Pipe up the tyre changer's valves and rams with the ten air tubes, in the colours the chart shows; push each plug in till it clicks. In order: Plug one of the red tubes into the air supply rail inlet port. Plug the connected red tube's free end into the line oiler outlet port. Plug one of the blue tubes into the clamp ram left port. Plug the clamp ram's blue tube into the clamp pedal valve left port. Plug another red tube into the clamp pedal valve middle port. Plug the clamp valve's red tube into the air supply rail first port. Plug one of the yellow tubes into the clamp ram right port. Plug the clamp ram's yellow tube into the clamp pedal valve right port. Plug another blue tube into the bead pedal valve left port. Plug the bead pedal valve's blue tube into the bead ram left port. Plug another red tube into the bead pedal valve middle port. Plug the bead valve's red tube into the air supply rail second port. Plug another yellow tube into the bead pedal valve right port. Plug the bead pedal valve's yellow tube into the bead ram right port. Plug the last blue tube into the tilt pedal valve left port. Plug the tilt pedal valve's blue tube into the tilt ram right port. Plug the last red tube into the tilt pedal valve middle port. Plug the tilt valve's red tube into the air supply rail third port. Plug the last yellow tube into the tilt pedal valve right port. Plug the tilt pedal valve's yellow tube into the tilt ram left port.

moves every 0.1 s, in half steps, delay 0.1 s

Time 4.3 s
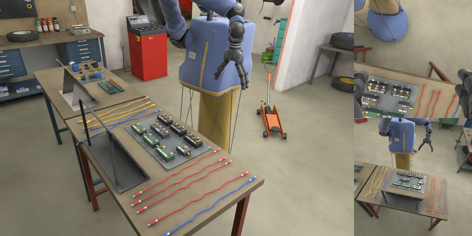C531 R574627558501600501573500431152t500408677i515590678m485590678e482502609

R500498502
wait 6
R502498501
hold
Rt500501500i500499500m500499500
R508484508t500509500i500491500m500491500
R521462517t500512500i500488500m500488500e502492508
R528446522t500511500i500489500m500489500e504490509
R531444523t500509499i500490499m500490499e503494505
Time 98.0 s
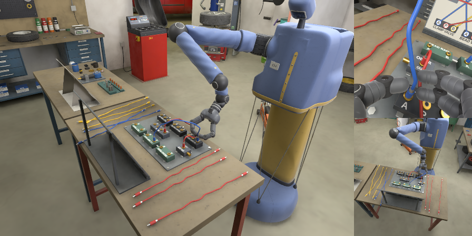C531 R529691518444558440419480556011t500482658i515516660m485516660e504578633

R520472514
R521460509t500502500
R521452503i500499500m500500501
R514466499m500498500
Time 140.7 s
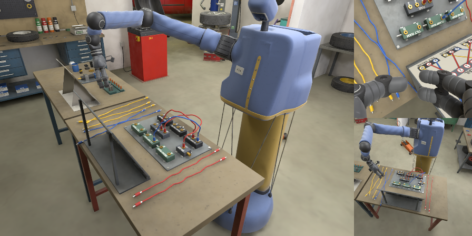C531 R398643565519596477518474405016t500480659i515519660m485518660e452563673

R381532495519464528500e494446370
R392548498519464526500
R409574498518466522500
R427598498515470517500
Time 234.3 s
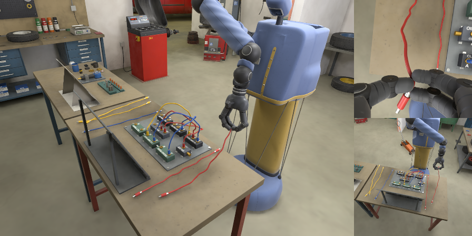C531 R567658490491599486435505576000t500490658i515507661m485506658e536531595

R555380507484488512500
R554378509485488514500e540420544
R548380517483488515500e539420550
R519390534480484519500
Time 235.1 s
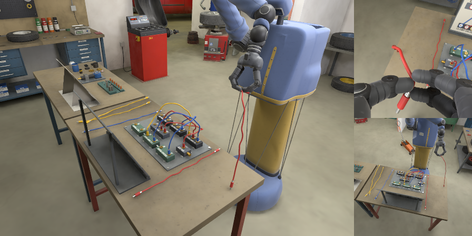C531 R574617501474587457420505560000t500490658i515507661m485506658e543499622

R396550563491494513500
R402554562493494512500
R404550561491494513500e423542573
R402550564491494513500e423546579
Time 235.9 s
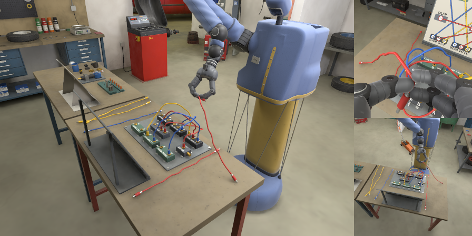C531 R526641530464572441413498550000t500490658i515507660m485506658e511516656

R405558559491496513500e426592607
R411568555490496511500e431604604
R418580551490496511500e436616600
R431596544490496511500e441628587
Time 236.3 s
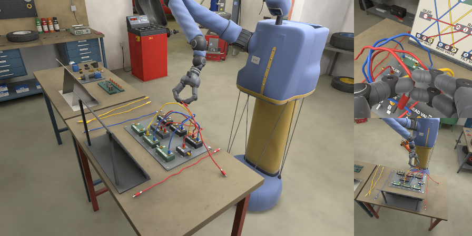C531 R505655542461565435412494547000t500490658i515507660m485506658e496534677

R446606532490498511500e449630566
R469602518e459618541
R487590507495498503500e470602522
R500568500495498503500e476594520
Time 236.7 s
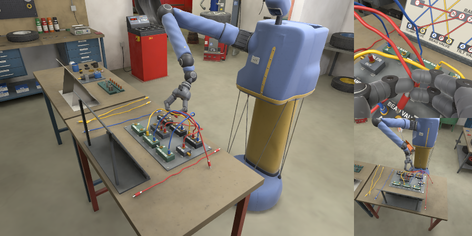C531 R494677549458560431412491546000t500490658i515507660m485506658e485558690

R504550499e480592528
R504526499496500501500e488564526
R502508500498500500500e496526516
hold
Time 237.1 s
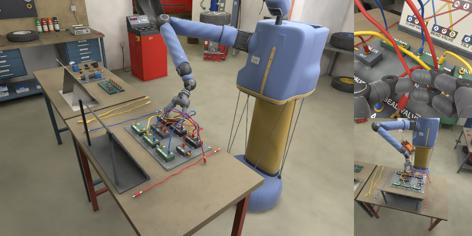C531 R494686549457557430412491546000t500490658i515507660m485506658e481575693

hold
hold
hold
R504496499
R506496499
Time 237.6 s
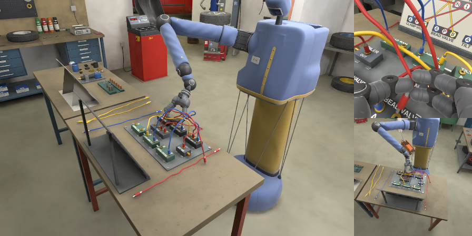C531 R494686549458557430412491546000t500490658i515507660m485506658e481575693

hold
hold
hold
hold
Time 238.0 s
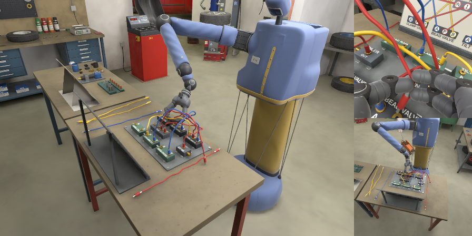C531 R495686549458557430412491546000t500490658i515507660m485506658e481575693

R505502505e498522515
R507508511e497534528
R504510509e496540526
R501508504e497536519
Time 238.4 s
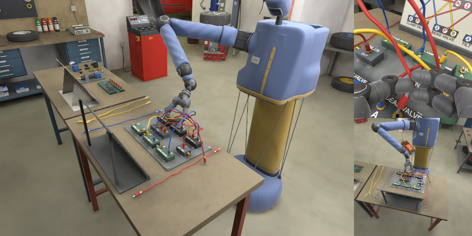C531 R495687550458558430412491546000t500490658i515507660m485506658e481578695

R502504500
hold
hold
hold
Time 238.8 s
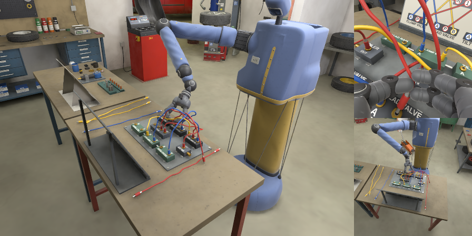C531 R495689550458558430412491546000t500490658i515507660m485506658e481582697

R502502500
R502504500t500520486
R502506500
R501508498
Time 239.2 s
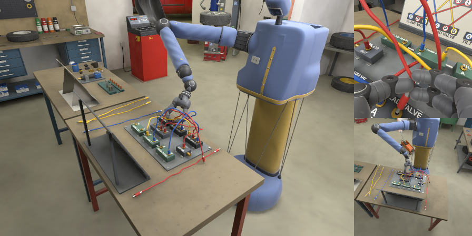C531 R495689550458557430412492546000t500490659i515507660m485506658e481582697

R501510498
R504510499
R507508502
R514504505
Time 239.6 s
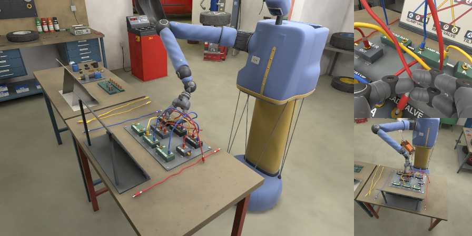C531 R495691550458558430412492546000t500490659i515507661m485506658e480584697

R523496511
R533490517i500481488
R538490519t500519486i500481489m500487492
R535494518t500517488i500483490m500488493
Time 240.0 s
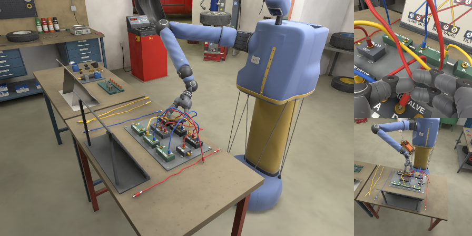C531 R498689552458557430412492546000t500490659i515507661m485507659e480583698

R525500510
R513506503t500518487i500482490
Ri500482489m500486491
Rt500518486
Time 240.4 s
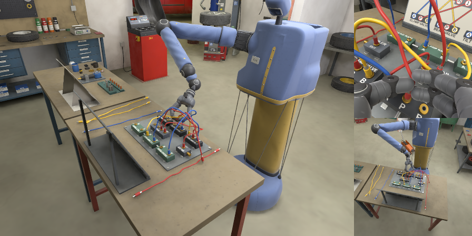C531 R502689554457557430412491546000t500490659i515507661m485508660e481583699

Rt500519486i500481489m500485491
R506504500i500481488
Rt500520485m500485490
Ri500480488
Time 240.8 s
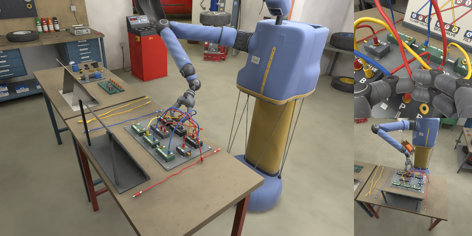C531 R502689554457557430412491546000t500490659i515507661m485508660e481584699

R508510500
R510518500
R510522500
R508522500e498518500
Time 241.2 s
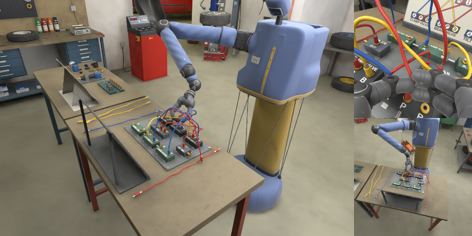C531 R503690554457557430412491546000t500490659i515507661m485508659e480584699

R508522500e499516502
R508524498t500518486i500481489m500486492e498520500
Rt500516488i500483490m500487494e499520502
Rt500514490i500485492m500489496
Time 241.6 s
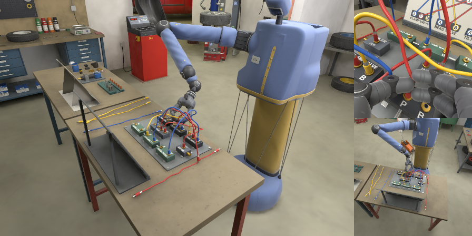C531 R503691555457557430412491546000t500491659i515507661m485508658e480585698

Rt500512492i500486493m500491497
Rt500510493i500488494m500493497
Rt500508495i500490496m500494499
Rt500506497i500492497m500496500
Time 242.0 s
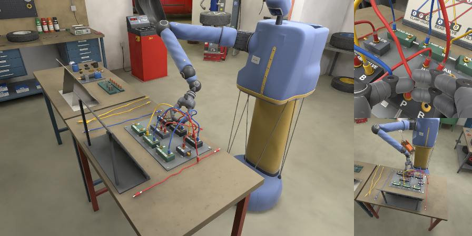C531 R503691555457557430412491546000t500490659i515507661m485508658e480585698

R508520498t500503498i500494498m500497501
hold
Rt500504498m500497501
hold
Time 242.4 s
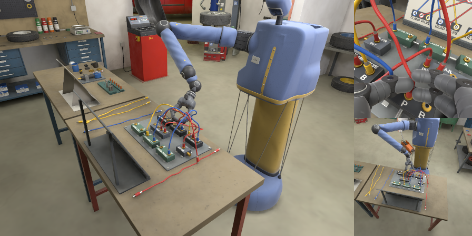C531 R503691555457557430412491546000t500489659i515507661m485510658e480585698

Ri500495498
R506514499t500501498i500499498m500499501
R506508499t500496499i500506499m500504502
R506504499t500492500i500511500m500508502
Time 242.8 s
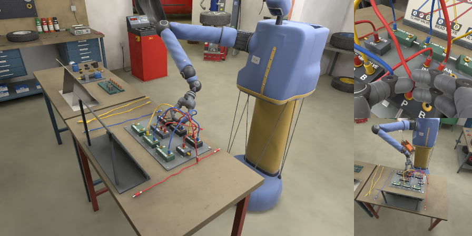C531 R503691555457558430412491546000t500489659i515506661m485510658e480585698

R504502499t500491501i500513501m500508502
R508494506i500513503
R511480512t500497500m500502500
R515472517i500502500
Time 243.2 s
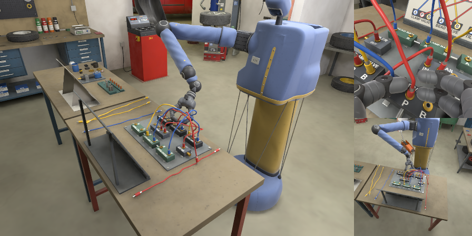C531 R503691555458558430412491546014t500481659i515517660m485518660e480585698

R516470516i500499500
R519460510e505472513
R517452504e507456502
R513466501i500499500
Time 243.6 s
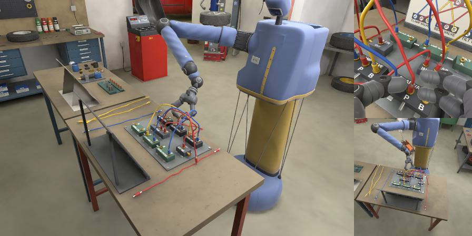C531 R506685558458557430412491546016t500480658i515519660m485518660e481581701

hold
Rt500501500
R502498500
R503492497502500500500
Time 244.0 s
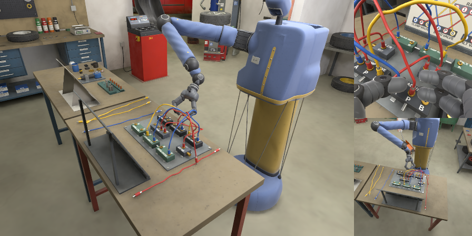C531 R507681558458557430412491546016t500480658i515518660m485518660e482576700

R502470491509500494500
R498448484515502486500e512432472
R494428483522506480500e514432474
R492406484525510477500e520420472
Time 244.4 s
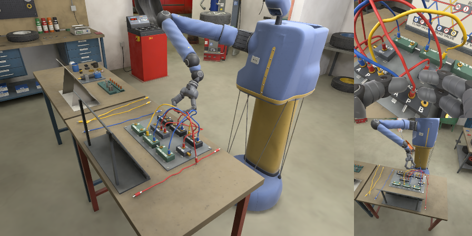C531 R507675557461563433411493546015t500481658i515518660m485518660e483568697

R490388486526514473500e532398469
R497376488526518471500e539388474
R503372495521526468500e541398482
R515386502519542460500
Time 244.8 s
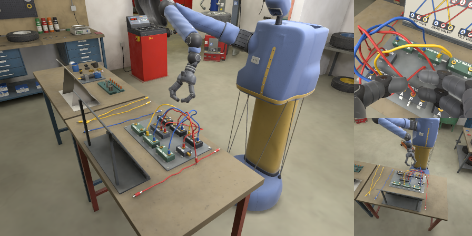C531 R505654554469580448415502553015t500481658i515518660m485518660e489548691

R526412512517558454500
R533442518516570455500
R536464520516572457500e515472461
R536480520516568463500e511480462
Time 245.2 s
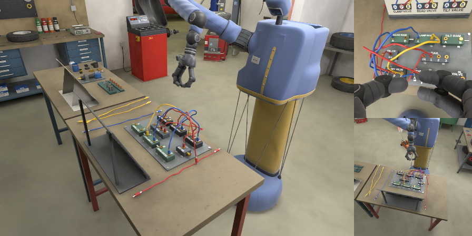C531 R509635557480592468445517582015t500481658i515518660m485518660e496533685

R533488518516560471500e518472465
R529494516514550480500e524464471
R521496511511538485500e517474477
R514496505506520492500
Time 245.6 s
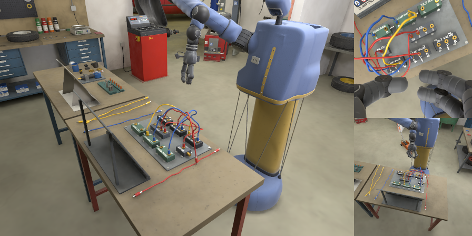C531 R516633561490598484490515598015t500481658i515518660m485518660e500526679

hold
hold
R502498500500500500500
hold
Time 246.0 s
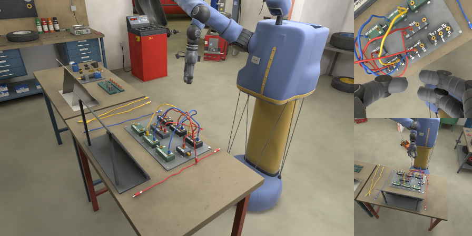C531 R517633562492599488499512599015t500481658i515518660m485518660e501524677

B503503500
B510509500
B517516499
B523523499
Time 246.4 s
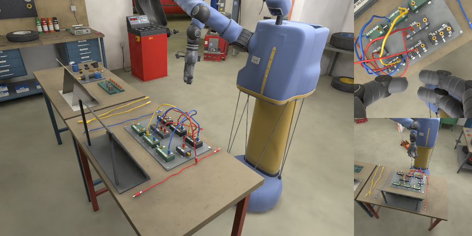C531 R517632560492599487500513599015t500481658i515518660m485518660e501524674

R503500495 B530529499
B536533499
B540538499
B544542500
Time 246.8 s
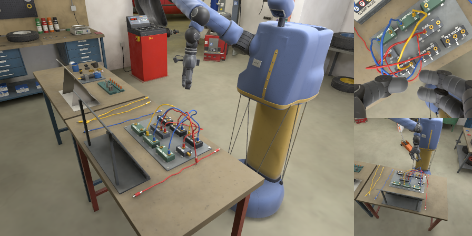C531 R514633546492599488500512599015t500481658i515518660m485518660e498524657

B547545500
B549546499
B551548499
B551548499
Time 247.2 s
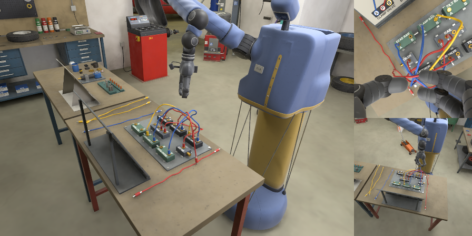C531 R509633516492599488500512599015t500481658i515518660m485518660e494524631

B549547499
B547545499
B544542500
B540538500
